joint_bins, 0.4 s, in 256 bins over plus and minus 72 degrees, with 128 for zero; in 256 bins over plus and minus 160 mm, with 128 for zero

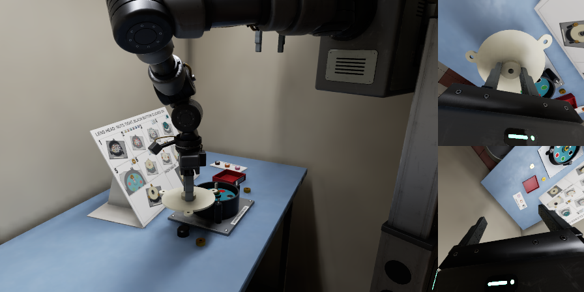R joints 147 -4 -133 104 -30 45 -159, 456 -20 488, 0 0 -100, 0 100 0, 110. L joints 81 73 -123 122 -54 -23 12, 304 447 117, 0 -1 -100, 87 -50 1, 39. Torso joints 927. Base. Camera -319 885 479, 72 -63 -29, -65 -76 2

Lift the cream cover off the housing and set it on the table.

128 128 128 128 128 128 128 255 119 147 128 104 144 144 87 0 128 128 128 128
